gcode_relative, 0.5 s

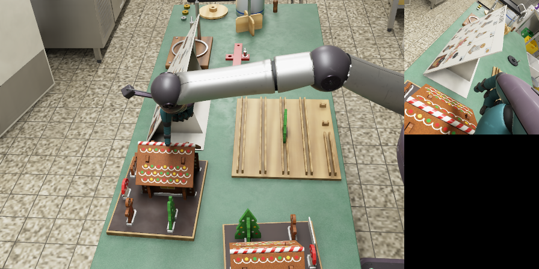R 750 -39 221, 9 -1 -100, -5 -100 0, 69, tips 15 -9 124, 15 104 124, 6 44 75, -10 40 66, -21 39 60. Base. Camera 521 968 1058, 11 -76 -64, -99 -10 -6

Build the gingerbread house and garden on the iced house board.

G91 G1 X-75.9 Y-38.5 Z16.8 A4.0 B2.0 C17.8 S32.3
M100 (thumb) 0.2 17.8 0.7
M100 (index) 0.1 -19.9 -0.1
